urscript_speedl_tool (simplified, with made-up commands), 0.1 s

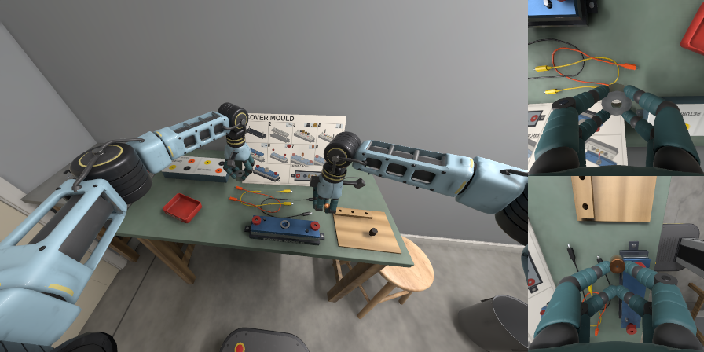R 184 468 337, 0 100 0, -10 0 -99, 12, tips 19 -13 130, 19 16 131, -19 5 128, -19 -5 128. L -89 455 475, 0 100 0, -99 0 14, 17, tips 19 17 130, 19 -16 130, -19 -15 129, -19 16 129. Base. Camera 591, 0 70 71, 100 0 0

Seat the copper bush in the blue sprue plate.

right: speedl(in_tool([-0.227, 0.069, 0.005, 0.00, 0.00, 0.00]), a=5)
right: rq_move(255)
right: set_thumb([0.000, 0.000, 0.000])
right: set_index([0.000, -0.012, -0.014])
right: set_middle([0.000, 0.000, 0.000])
right: set_ring([0.000, 0.000, 0.000])
left: speedl(in_tool([0.000, 0.003, 0.001, 0.00, 0.00, 0.00]), a=5)
left: rq_move(251)
left: set_thumb([0.000, 0.000, 0.000])
left: set_index([0.000, 0.000, 0.000])
left: set_middle([0.000, 0.000, 0.000])
left: set_ring([0.000, 0.000, 0.000])
set_base([0.000, 0.000, 0.00])
